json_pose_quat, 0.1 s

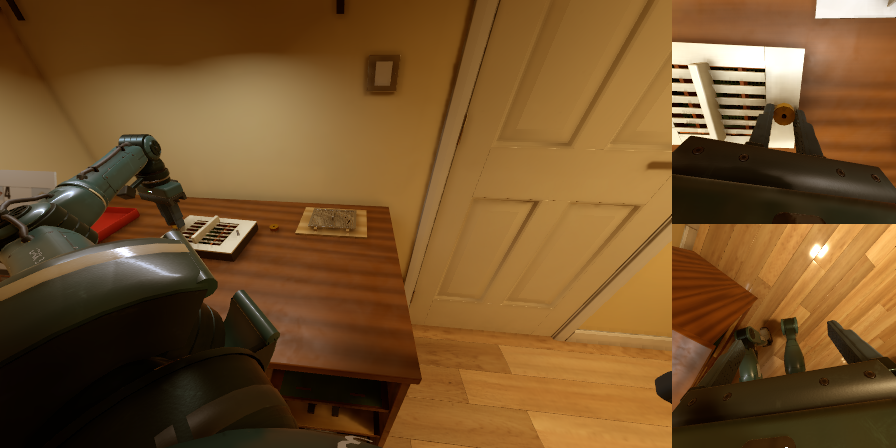R 384 -162 167, 0 0 -100, 0 -100 0, 110. L 146 772 59, -1 -1 -100, -43 90 0, 27. Base. Head 45 34. Camera 92 63 417, 59 58 -56, 71 -71 0
{"right": {"position": [0.384, -0.162, 0.167], "rotation": [0.000, -1.000, 0.001, 0.000], "gripper": 0.110}, "left": {"position": [0.146, 0.772, 0.059], "rotation": [0.005, 0.221, -0.975, 0.002], "gripper": 0.027}, "base": [0.000, 0.000, 0.000], "head": [0.784, 0.595]}

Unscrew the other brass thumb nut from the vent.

{"right": {"position": [0.384, -0.163, 0.167]}, "left": {"position": [0.144, 0.770, 0.077], "rotation": [0.005, 0.214, -0.977, 0.001], "gripper": 0.021}}
